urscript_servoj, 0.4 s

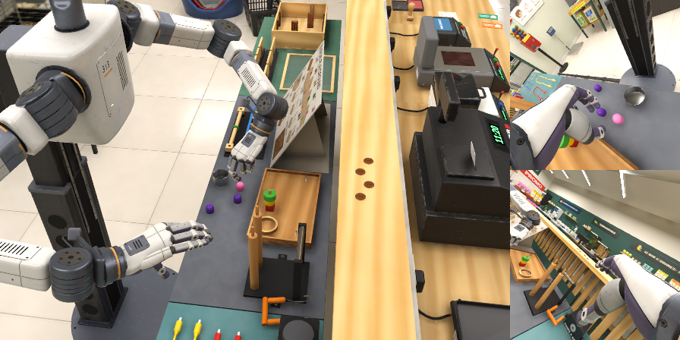R joints 114 120 -120 113 151 -43 -82, 399 -420 1113, 49 42 -77, 59 49 64, 96, tips 15 -12 123, 21 106 124, 4 106 125, -13 107 122, -28 104 102. L joints 61 39 -87 93 105 -70 -85, 423 108 884, 0 0 -100, 64 77 0, 35, tips 15 -22 125, 24 -72 125, 6 -73 126, -10 -40 66, -21 -39 59. Torso joints 793. Camera 658 -1074 1887, -13 76 -64, 99 15 -2
servoj([1.9871, 2.0874, -2.1020, 1.9748, 2.6327, -0.7577, -1.4231]) # right
rq_move(0) # right
set_thumb([0.015, -0.012, 0.123]) # right
set_index([0.021, 0.106, 0.124]) # right
set_middle([0.004, 0.106, 0.125]) # right
set_ring([-0.013, 0.107, 0.122]) # right
set_little([-0.028, 0.104, 0.102]) # right
servoj([1.0718, 0.6836, -1.5150, 1.6214, 1.8310, -1.2149, -1.4914]) # left
rq_move(161) # left
set_thumb([0.015, -0.022, 0.125]) # left
set_index([0.024, -0.072, 0.125]) # left
set_middle([0.006, -0.073, 0.126]) # left
set_ring([-0.010, -0.040, 0.066]) # left
set_little([-0.021, -0.039, 0.059]) # left
set_torso([0.793])

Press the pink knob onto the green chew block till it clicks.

servoj([1.0115, 0.7151, -1.5275, 1.6257, 1.8027, -1.1774, -1.5353]) # left
set_ring([-0.010, -0.040, 0.067]) # left
set_little([-0.022, -0.040, 0.060]) # left
